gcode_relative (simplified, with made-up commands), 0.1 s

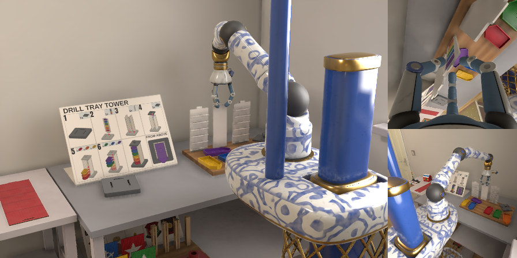R 640 -131 216, 0 0 -100, -100 6 0, 32, tips 0 -24 146, 21 12 147, -21 12 147. Base. Camera -951 909 688, 83 -47 -29, -50 -87 -2

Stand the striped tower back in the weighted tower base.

G91 G1 X0.0 Y-0.1 Z-3.4 A0.0 B0.0 C0.0 S32.0
